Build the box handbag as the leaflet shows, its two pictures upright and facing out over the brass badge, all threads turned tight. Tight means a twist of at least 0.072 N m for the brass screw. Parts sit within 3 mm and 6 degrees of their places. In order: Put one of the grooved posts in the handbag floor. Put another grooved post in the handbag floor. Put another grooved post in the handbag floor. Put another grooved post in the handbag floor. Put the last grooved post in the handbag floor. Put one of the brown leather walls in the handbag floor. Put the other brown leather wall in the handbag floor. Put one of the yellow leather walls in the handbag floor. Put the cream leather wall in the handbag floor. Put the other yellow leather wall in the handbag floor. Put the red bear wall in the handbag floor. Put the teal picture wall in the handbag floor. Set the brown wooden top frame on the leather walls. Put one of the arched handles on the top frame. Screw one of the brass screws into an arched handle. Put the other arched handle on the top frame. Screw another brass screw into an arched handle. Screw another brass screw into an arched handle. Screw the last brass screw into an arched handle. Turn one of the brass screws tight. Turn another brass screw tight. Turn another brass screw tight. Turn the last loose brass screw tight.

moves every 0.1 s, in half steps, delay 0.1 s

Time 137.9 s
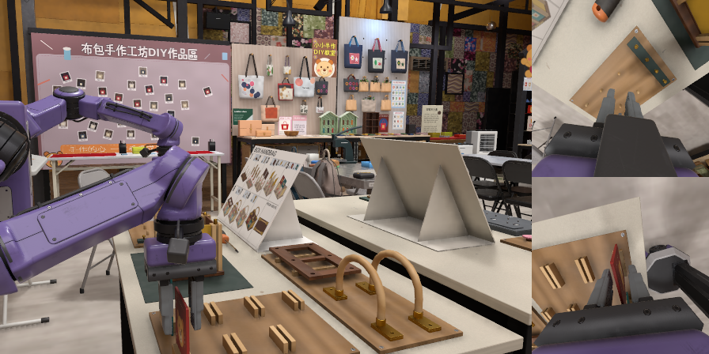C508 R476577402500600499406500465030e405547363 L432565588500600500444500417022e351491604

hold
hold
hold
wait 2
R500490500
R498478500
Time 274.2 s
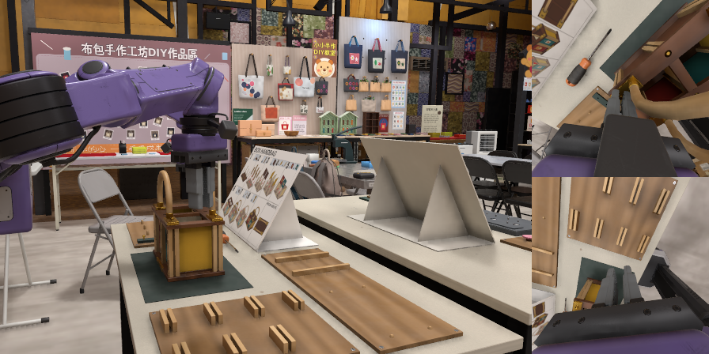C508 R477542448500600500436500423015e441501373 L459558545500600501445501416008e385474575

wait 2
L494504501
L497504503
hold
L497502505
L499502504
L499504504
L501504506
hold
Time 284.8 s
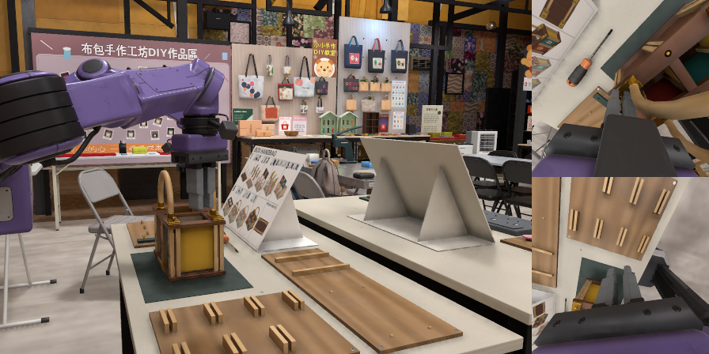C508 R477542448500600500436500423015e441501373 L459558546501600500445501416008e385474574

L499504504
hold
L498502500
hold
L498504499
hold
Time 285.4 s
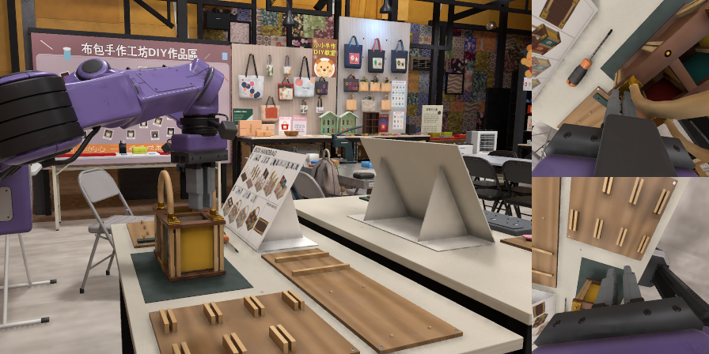C508 R477542448500600500436500423015e441501373 L459558546501600500445501416008e385474574

L497504497
L497502495
L496502491
L494504491
L493502489
hold
L496502493
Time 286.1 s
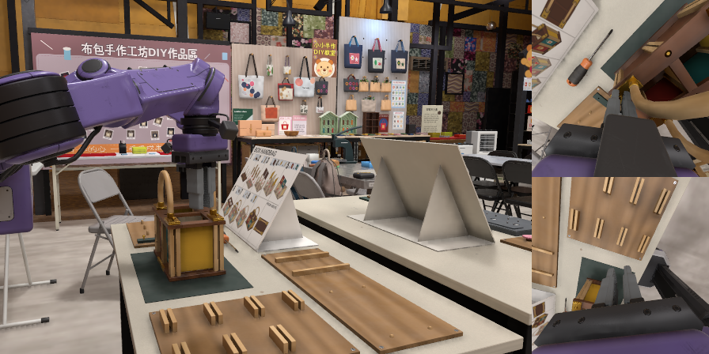C508 R477542448500600500437500423015e441501373 L459558546501600501446501416008e385473574

L497504495
L500504498
L500502500
L502502501
L503502503
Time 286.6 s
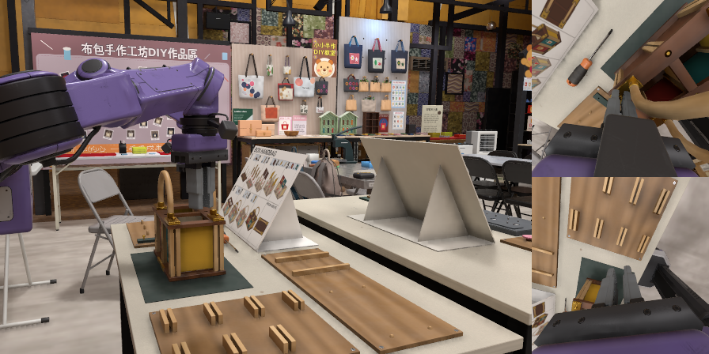C508 R477542448500600500436500423015e441501373 L459558546501600501445501416008e385474574

hold
hold
L503504503
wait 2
L500502502
hold
L499504502
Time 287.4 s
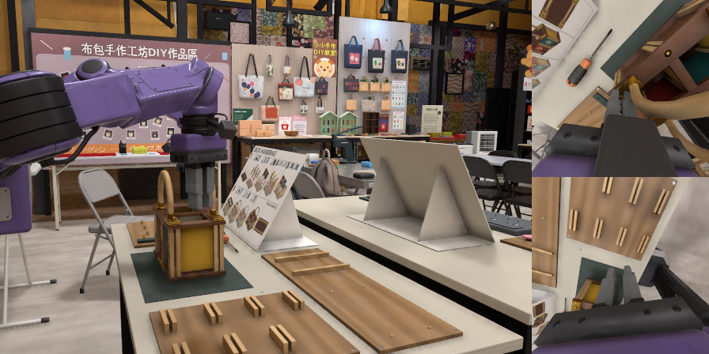C508 R477542448500600500436500423015e441501373 L459558546500600500445500416008e385474574

hold
L496504501
L494502501
L490502502
hold
L490504502
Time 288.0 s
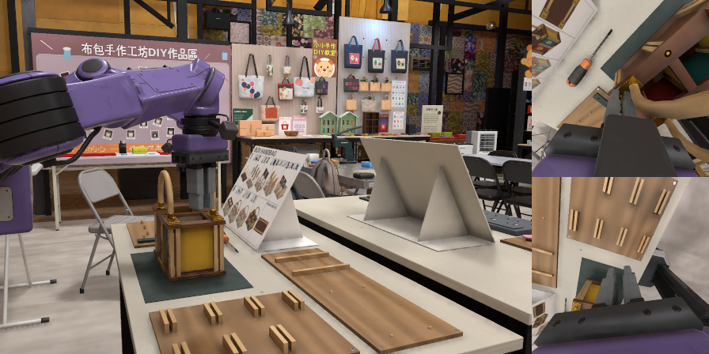C508 R477542448500600500436500423015e441501373 L459558546501600500445501416008e384473574

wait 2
L491500504
L490494502
L490484502
L492476502
L497474503
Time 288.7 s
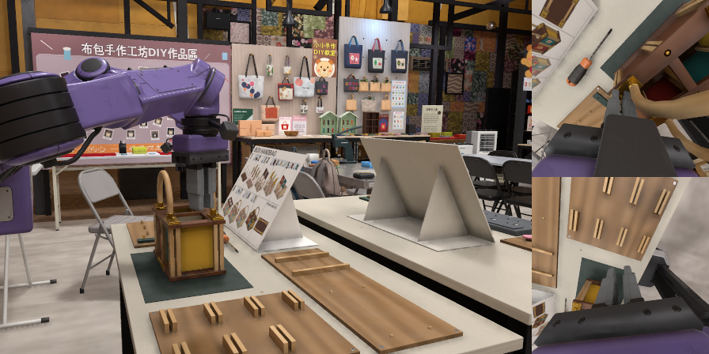C508 R477542448500600500436500423015e441501373 L458557546500600500445500416008e384473574

L503474503
L503480503
hold
hold
hold
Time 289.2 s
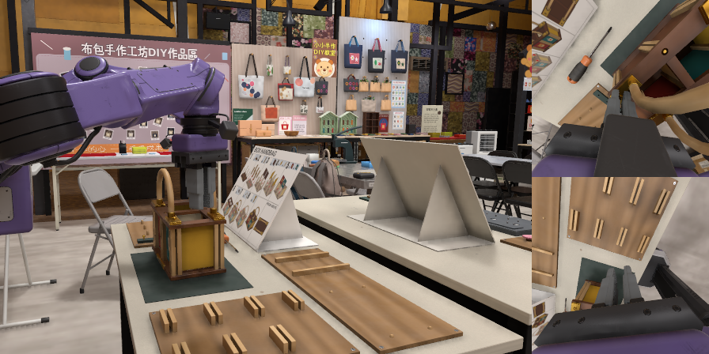C508 R477542448500600500436500423015e441501373 L458555546500600500445500416008e383472574

hold
L499494504
L499498506
L498504509
L498506509
L498506509
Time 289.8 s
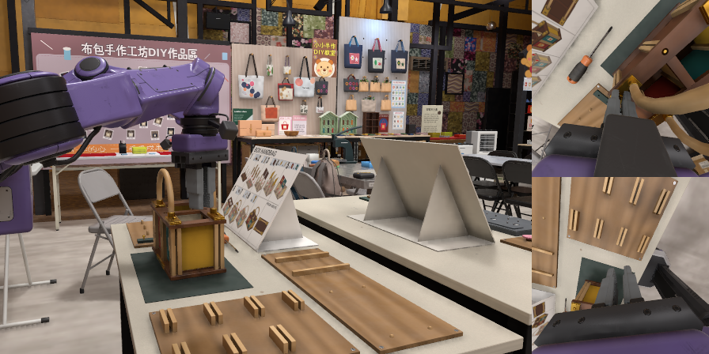C508 R477542448500600500436500423015e441501373 L458556547500600500445500416008e383472574

L498504507
L497502505
hold
hold
L498490500
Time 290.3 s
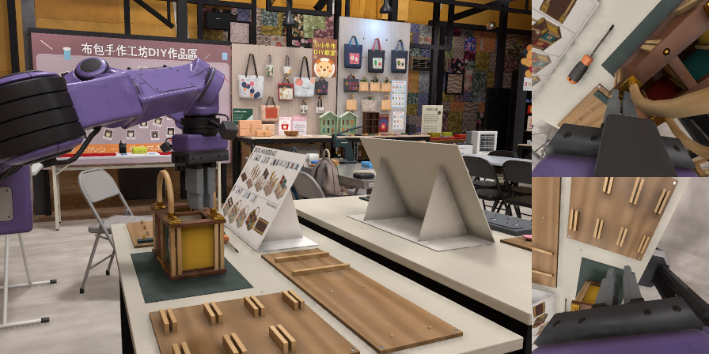C508 R477542448500600500436500423015e441501373 L457558548500600500445500416008e383473575

L500490500
hold
hold
hold
L499496502
L499498502
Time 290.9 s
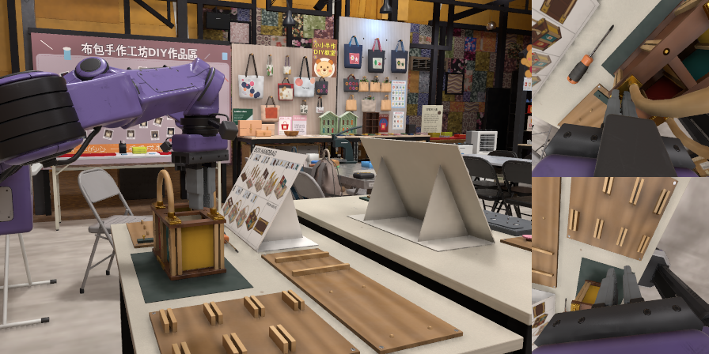C508 R477542448500600500436500423015e441501373 L457557548500600500445500416008e383473575

L497500503
L497500503
hold
hold
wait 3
L499500502
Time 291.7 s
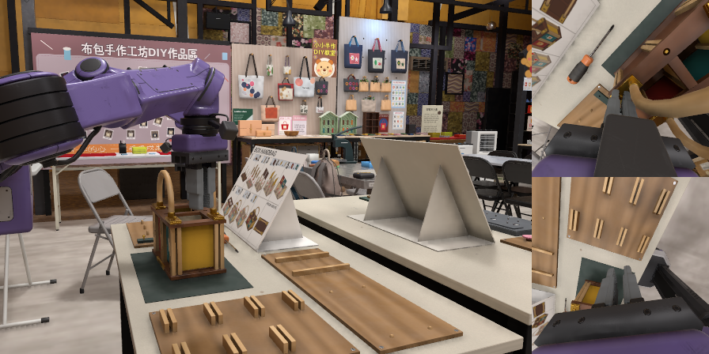C508 R477542448500600500436500423015e441501373 L457558548500600500445500416008e383473575

L499502502
hold
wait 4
L497502503500540502500
L497502503500582502500e503534528
L496502501500620502500
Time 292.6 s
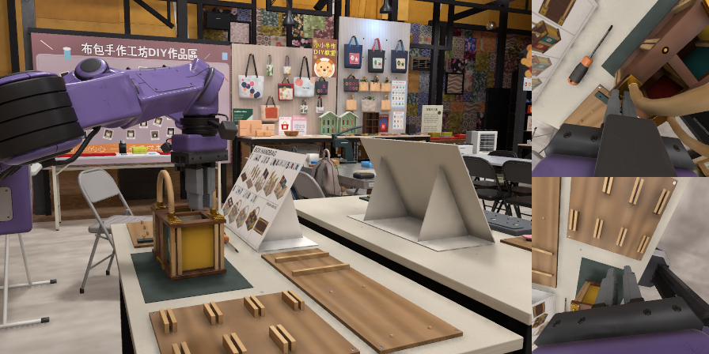C508 R477542448500600500436500423015e441501373 L457558548500600500433500426008e383474576

L496502501500636502500
L496502501499644502500
L496508501499638502510e504552534
L496508501499602502507
L496508501500560500500
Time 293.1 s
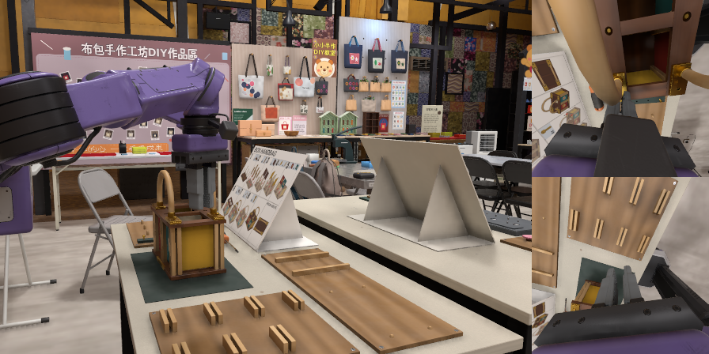C508 R477542448500600500436500423015e441501373 L457558548499600500400499507015e384483583

L496506501500524500500
hold
hold
hold
hold
L500496498
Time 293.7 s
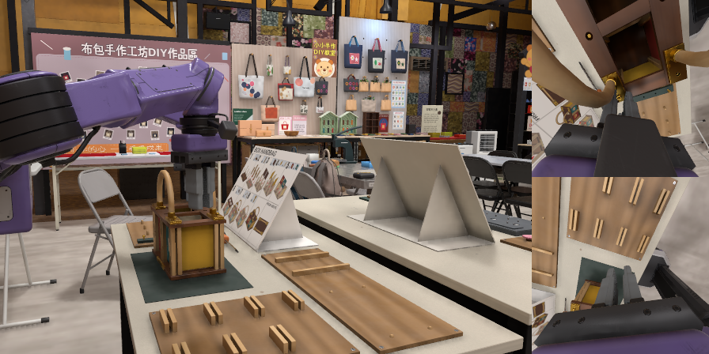C508 R477542448500600500436500423015e441501373 L457558548500600500402500518015e384485584

L498484499
L496472501
L492464502500498500500
L486472503500492500500
L481482507500482500503
L474494510500474502500
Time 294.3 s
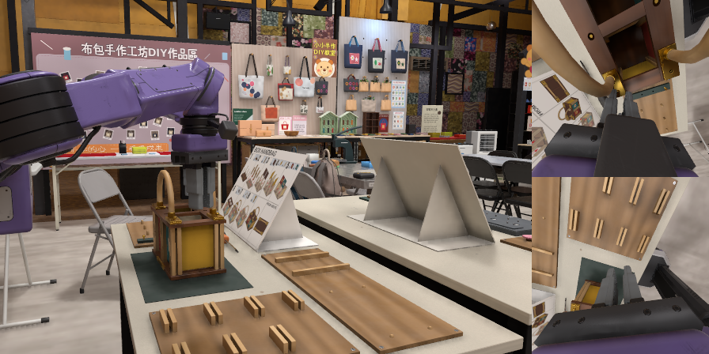C508 R477542448500600500436500423015e441501373 L456553549500600500401500516015e381481584

L466502512500468500500
L462506513500466500500
L462506513500466500500e469490518
L459508516500462502500
L455510517500458502500
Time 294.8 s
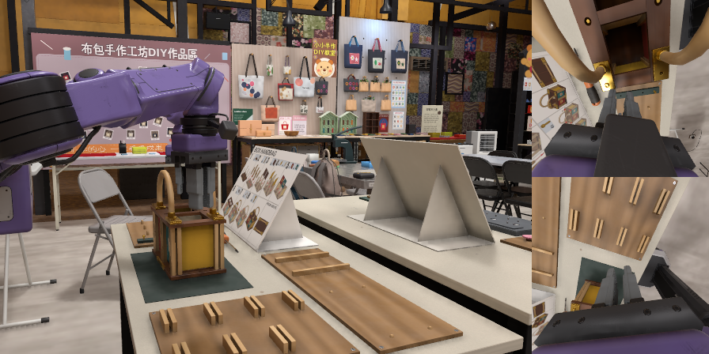C508 R477542448500600500436500423015e441501373 L449553551500600500400500494018e376478587

L453514518500460500500
L455516517500464500500
L460518514500468500500
L466524512500468502503
L462536513500464502500
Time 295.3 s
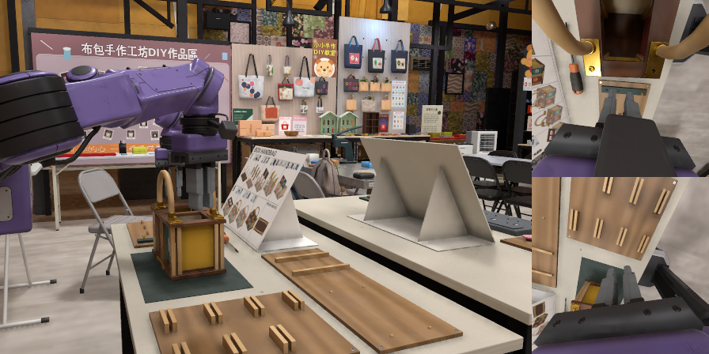C508 R477542448500600500436500423015e441501373 L441556554500600500405500469018e369476590

L458548514500460500500e475504516
L449558518500454500500e472508521
L445564519500452500500
L443566520500450500500
L443566520500452500500
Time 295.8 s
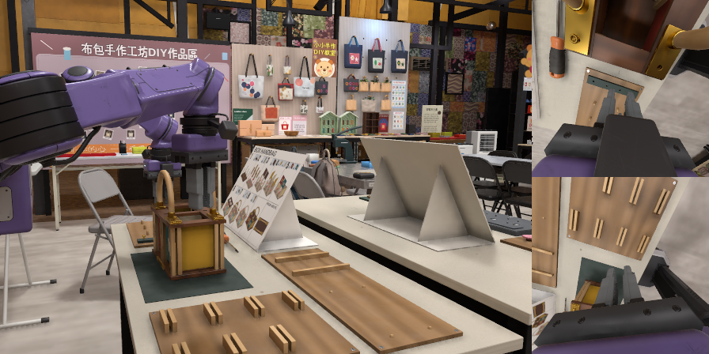C508 R477541448500600500436500423015e441501373 L432567558499600500418500442021e364477593

L447562519500454500500
L453554518500458500500
L462542513500464500500
L473534508500470502500e493506506
L481530507500480502500
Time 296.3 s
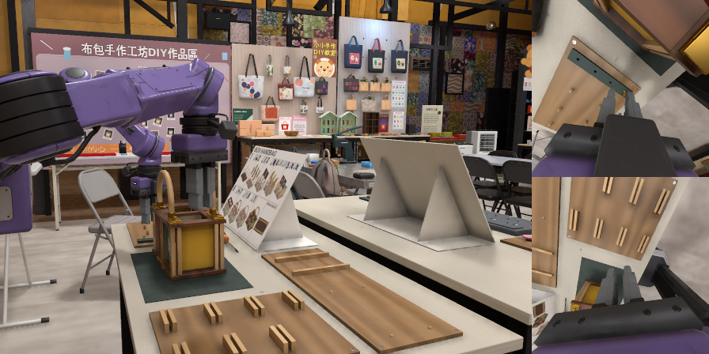C508 R477542448500600500436500423015e441501373 L422578561500600500439500421021e361477595

L485532506
L489532505500496500500
L492528502
hold
L500508500
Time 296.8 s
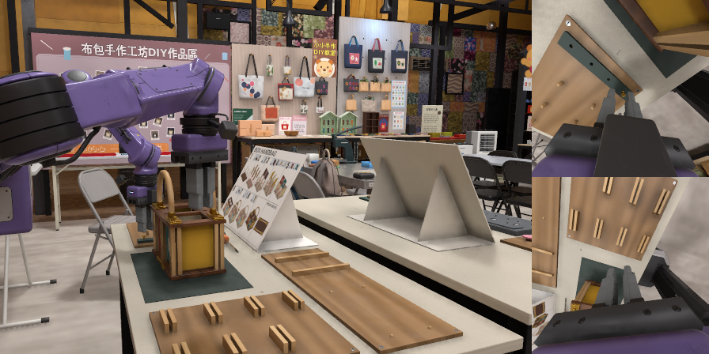C508 R477542448500600500436500423015e441501373 L420584562499600500444500417021e361480596

L500504500
hold
hold
hold
L495504495
L492510492500500498500
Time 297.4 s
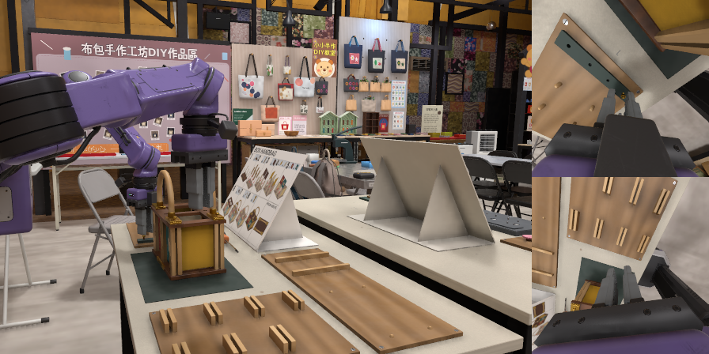C508 R477542448500600500436500423015e441501373 L420585562499600500444500417021e362480596

L492516492
L495518495
hold
hold
L500502500
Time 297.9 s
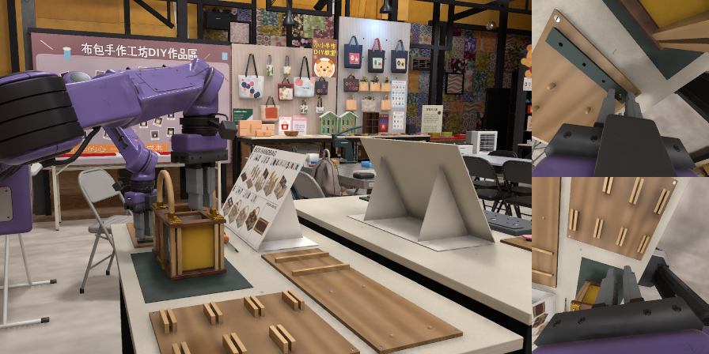C508 R477542448500600500436500423015e441501373 L419587561500600500444500417021e363481596

hold
L498500500500500500479
hold
hold
L500500500
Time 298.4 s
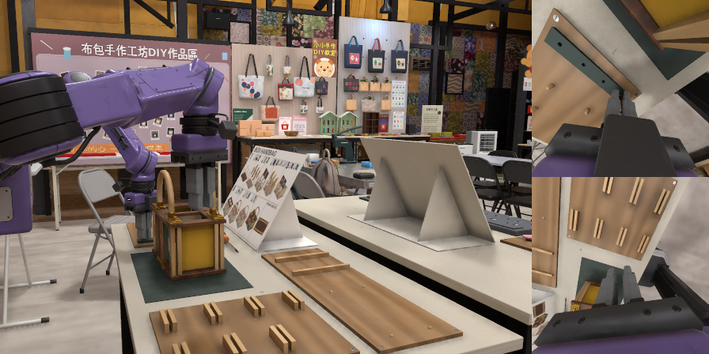C508 R477542448500600500436500423015e441501373 L419587561500600500444500417008e362481596

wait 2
R496502507 L500492500
R492504516 L500480500
R482508535500498500500 L501458498
R472510554 L506438492e477476497
R461516577500496500500 L514416480500498500500e479468489
R453520594 L521400468e485460481
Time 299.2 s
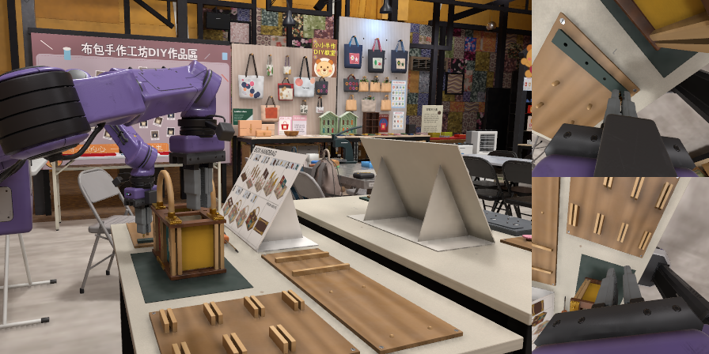C508 R474543454500600500437500422015e444497377 L419581560500600500444500417008e359477595

R445524606500496500500 L529390458500496500500e494452468
R443524612502496500500 L535386450e503450462
R439524613502496500500 L540390443500496502500e514452456
R441524613502496500500 L545398438
R445522604502496501500 L545420432499496502500
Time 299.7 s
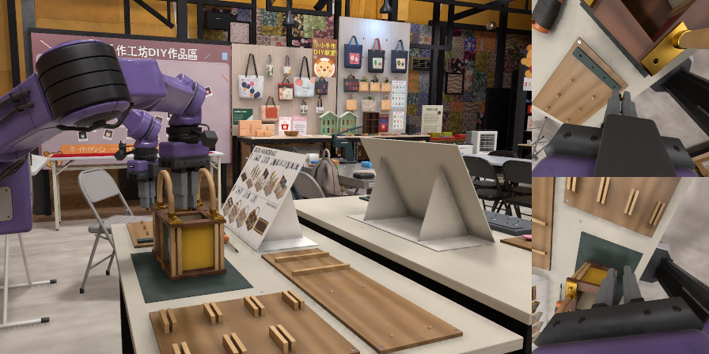C508 R463547475501600499439500421015e453488394 L425559552500600501446501416008e360467588

R452522592502496501500 L547446431
R464524572e524490572 L542476436498496500500
R472528554 L535496448
R483526533 L523510466
R490524517 L512514481
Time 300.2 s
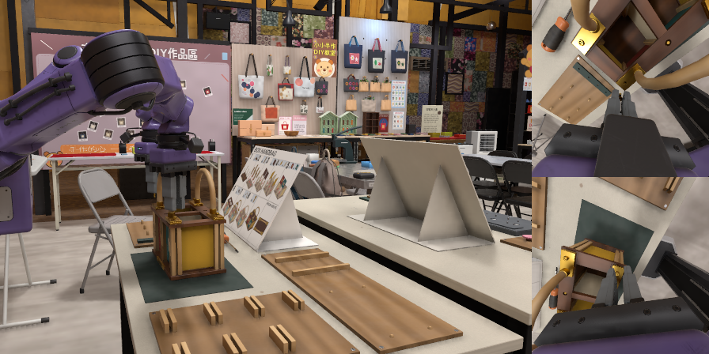C508 R455552490500600499441500420015e458485408 L433551539499600500448500415008e369464579

R496514507 L504512493
R499508502
hold
hold
hold
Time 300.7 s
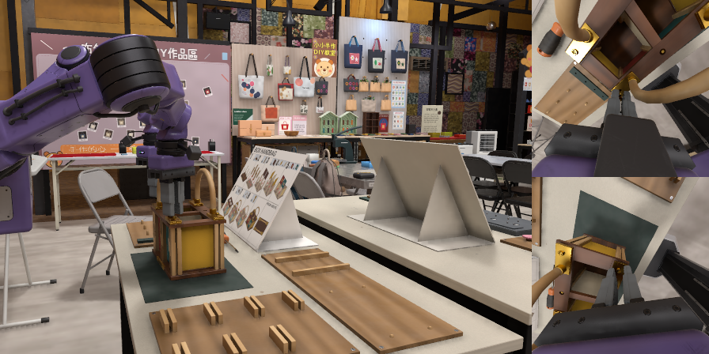C508 R455555492500600500441500420015e458486409 L434553538499600500448500414008e370464579

L502502500
L502506500
L504510499
L502514500
L502514500
L500516500
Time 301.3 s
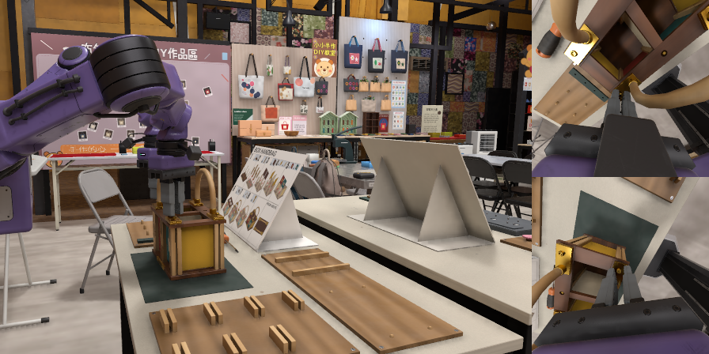C508 R455555492500600500441500420015e458486409 L435555538499600500448499414008e371465579

L498516500e505508505
L498516500e505508505
L500500500e500498498
Le499496496
hold
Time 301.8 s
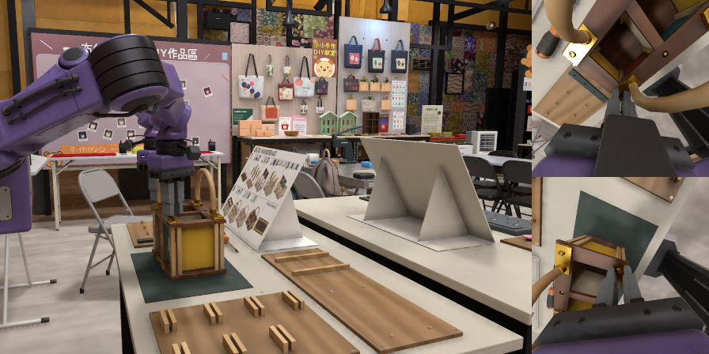C508 R455555492500600500441500420015e458486409 L435556538500600500448500414008e371465578

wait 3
L498502500
L498504500
L498506500
L498510500
L498514500500498500500
L498516500
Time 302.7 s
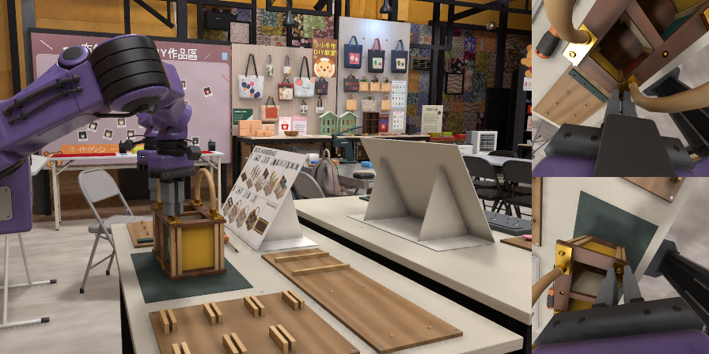C508 R455555492500600500441500420015e458486409 L435556538500600500448500414008e371464578

L500500500500500500500
hold
hold
hold
hold
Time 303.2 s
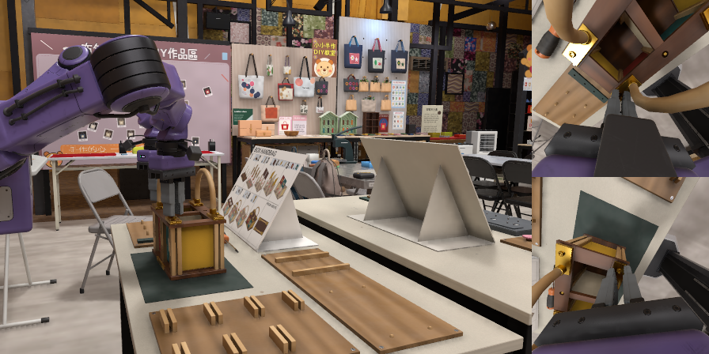C508 R455555492500600500441500420015e458486409 L435556538500600500448500414008e371464578

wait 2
L500502502
L500504502
hold
L500504500500504500500
L502506500500518500500
L502506500500534500500
L502504501500546500500
L500504502500552500500
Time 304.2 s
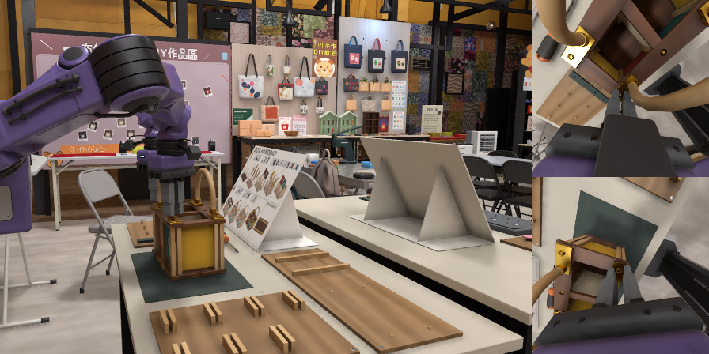C508 R455555492500600500441500420015e458486409 L435556537500600500440500420008e372466579

L499502502500554500500
L499502502500554500500
L499504502500554500500
L499504502500552500500
L499504502500552500500
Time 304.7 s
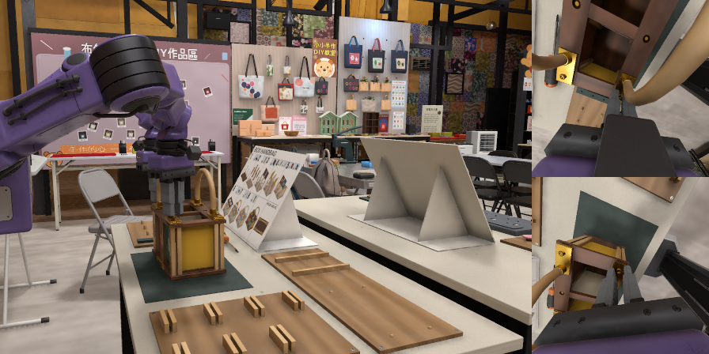C508 R455555492500600500441500420015e458486409 L435556537500600499415499447008e372470583

L497502503500552500500
L498502500500554500500
L498504500500554500500
L498504500500554500500
L500504500500552500500
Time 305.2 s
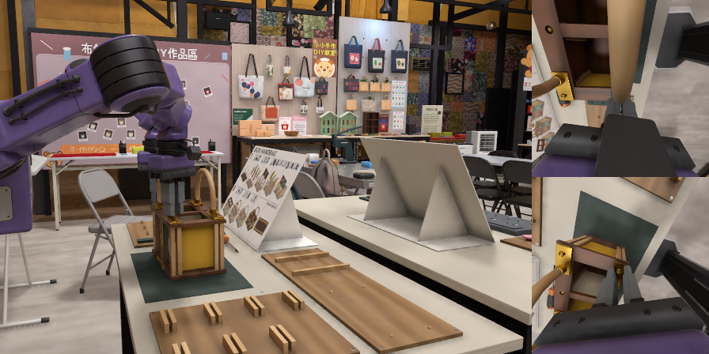C508 R455555492500600500441500420015e458486409 L435557537499600499402499481008e372473586

L500502500500552500500
L500502502502548500500
L500504502500536498500
hold
hold
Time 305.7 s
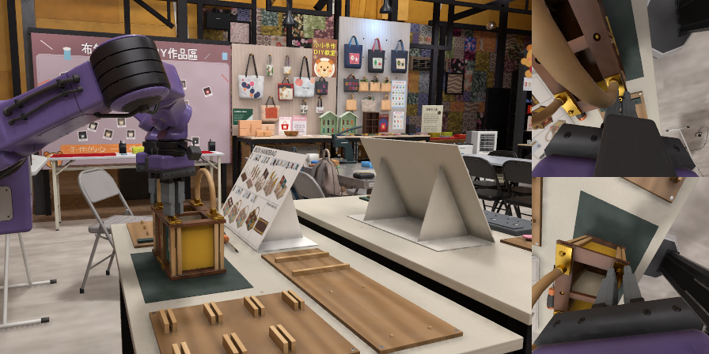C508 R455555492500600500441500420015e458486409 L435558537499600499401500513008e373476588

hold
hold
L500504502500500500510
L500504502500500500507
hold
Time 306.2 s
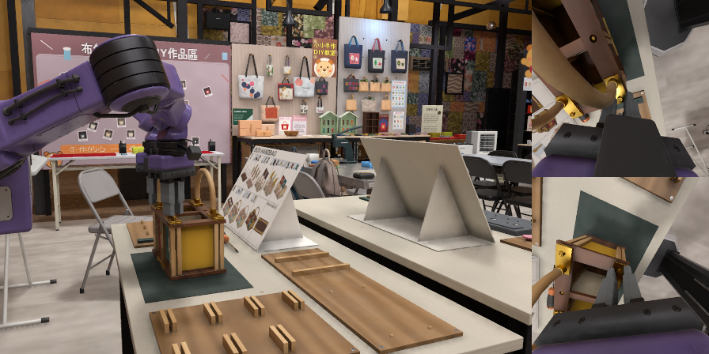C508 R455555492500600500441500420015e458486409 L435558538500600499401500515017e373477588

hold
hold
hold
R500502502500496500500 L500500498500458502500
R500506502500494500500 L500500498500416502500e498466476
R500510502500492500500 L500500498500380502500
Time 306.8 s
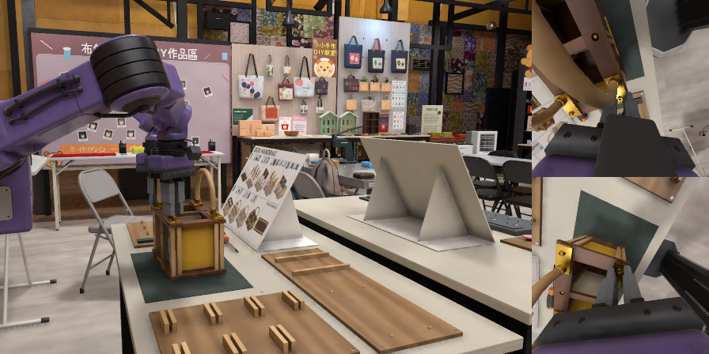C508 R455555492500600500442500419015e459486409 L435558537499600499400499499015e373474586

R502514501500492500500 L498500500502366501500e495450460
R500514502 L498500500500362502500
R500514500 L499500502500368502500
R500510500 L500500502500404500500
L499502502
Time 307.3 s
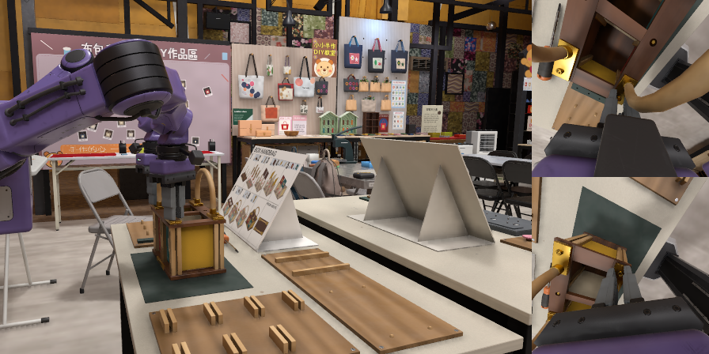C508 R455558492500600500445500417015e459487410 L435558537499600499437499422015e372465578

hold
L498502500500494500500
hold
hold
hold
L500500500
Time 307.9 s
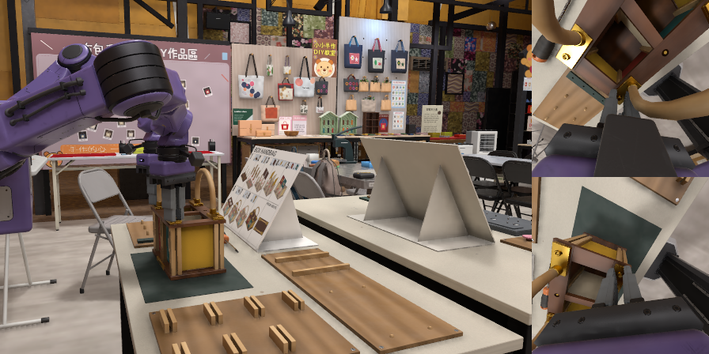C508 R455558492500600500445500417015e459487410 L435558537500600499445499416015e372463576

R500500500500506500492 L500498500500508500492
R500500500500540500500 L500498500500540500500e501520522
R500500500500578500500 L498500499500578500500
R500500500500610500500e487466507 L498500500498608500500
R500500500500624500497 L498500500498624500497
R498500500500628500500e484460510 L500498500498630500505
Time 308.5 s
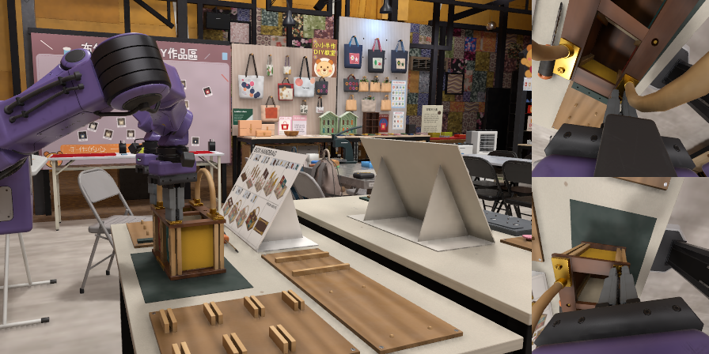C508 R455558492500600500416500445008e457483411 L435558538500600499417499444008e372469582

R498500500500628500500 L500498500500630498500
R498500500500628500500e480458513 L500498500500630498500e503554538
R498500499500614500500 L500498500500614498500
R498500499500544500500 L500498500500544498500
R496500499500460500507e509516496 L500498500500460500510e496488493
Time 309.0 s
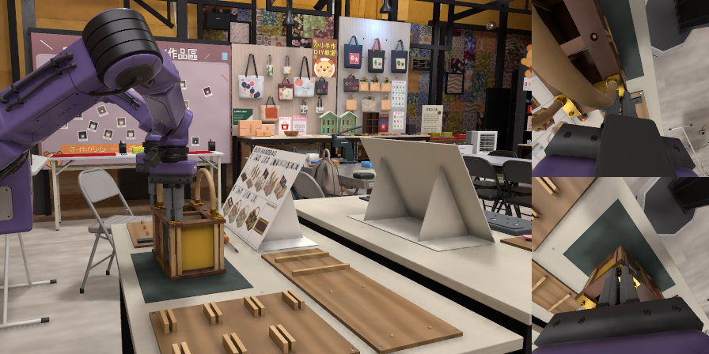C508 R455558492500600500403500526008e454475413 L435558538499600500404499526008e373478589

R496500499500392500500 L500498500500392500507
R496500499500358500500e526552488 L500500498500360500500
R500500500500350500500 L500500500500350500500
R502500500500348500500e522552489 L500500500500348502500e494442450
R502500500500348500500 L500500500500348502500
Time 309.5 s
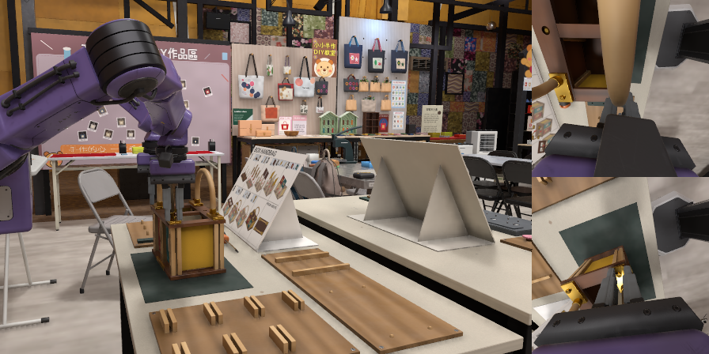C508 R455558492500600500410500456015e458483411 L435558537500600499410500456015e372468582

R500500500500362500500e517546492 L500500500500362502500
R500500500500440500500 L500498500500440500500
R500500500500530500492 L500498502500530500492e500516516
R500500502500606500500 L500500502500606498500
R499500502500640500500e483458508 L499500502500640498500
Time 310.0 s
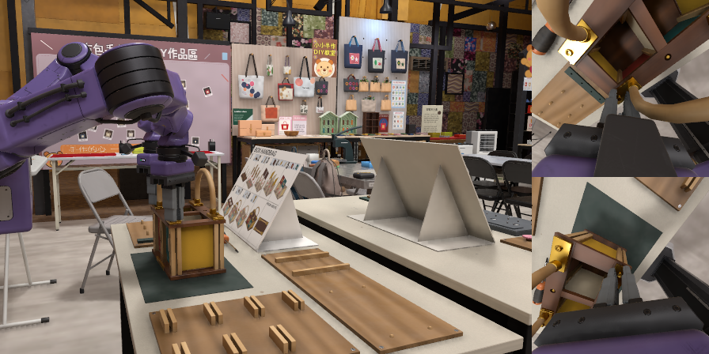C508 R455558492500600500442500418008e459486410 L435558537499600499442499419008e372465578

R499500502500650500500 L500500500500650498500
R498500500500652500497e480452513 L500500500500654498500e506562552
R498500500500654500500 L500500502500652498497
R498500500500638500500e477454516 L500500502500638498500
R498500500500562500500 L500500502500560500500
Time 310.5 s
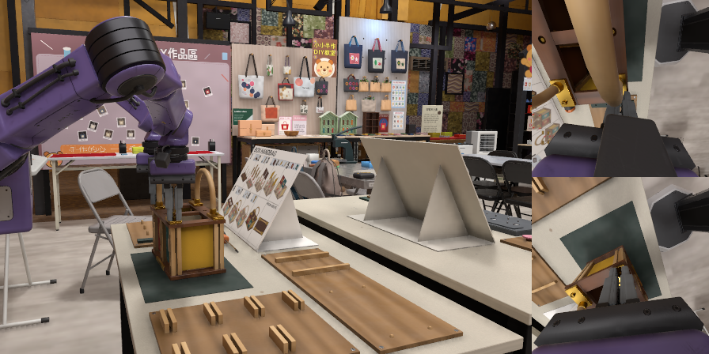C508 R455558492500600500400500506008e455476412 L435558537499600499400499507008e373476588

R498500500500470500507e507514496 L500500502500470500507e499494496
R496500501500396500500 L500500502500396500500
R498500500500360500500e523550486 L500500500500360500500
R500500500500350500500 L500500498500350502500
R500500500500348500500e522554489 L500500500500348502500e494442450
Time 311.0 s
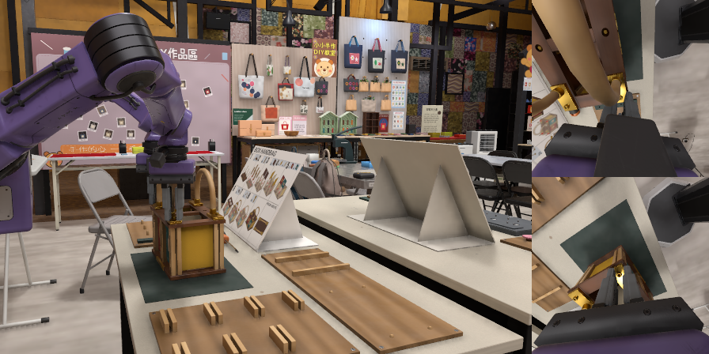C508 R455558492500600500403500475015e457482411 L435558538500600499403500476015e372471584

R500500500500348500500 L500500500500348502500
R500500500500364500500 L500500502500362500500
R500500500500440500500e507520496 L500500502500440500500e497478478
R500500500500532500492 L500498500500530500492
R500500500500606500500e489472505 L500498500500604500500e503546549
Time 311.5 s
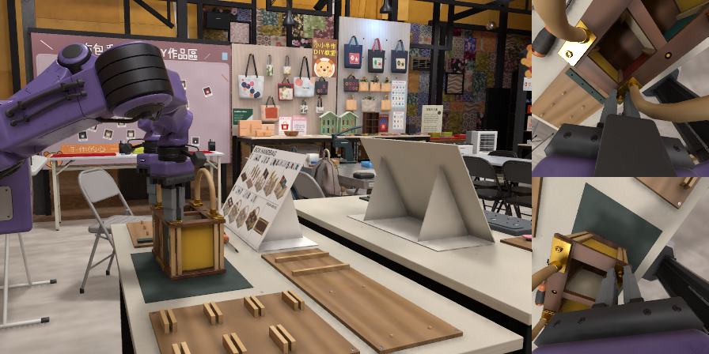C508 R455558492500600500452500412014e459488410 L435558537500600499452499412015e372463577

R500500502500640500500 L500500502500638498500
R500500500500650500500e482454511 L500500500500650498500
R500500500500652500497 L500500500500654498500
R498500500500652500505e477450514 L500500502500654498497e505562546
R498500500500638500500 L500500502498638499500
